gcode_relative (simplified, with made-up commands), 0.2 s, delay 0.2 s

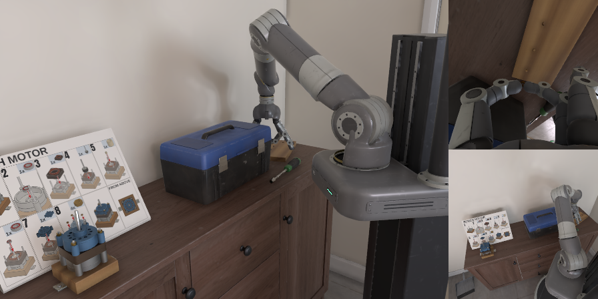R 189 -610 68, 0 0 -100, -99 17 0, 3, tips 0 -15 158, 30 104 173, 0 11 160, -30 101 174. Base. Camera 473 915 555, -7 -95 -31, -100 8 -3

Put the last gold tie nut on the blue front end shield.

G91 G1 X-0.3 Y0.0 Z21.1 A0.0 B0.0 C0.5 S0.3
M100 (ring) 0.0 -2.0 0.8
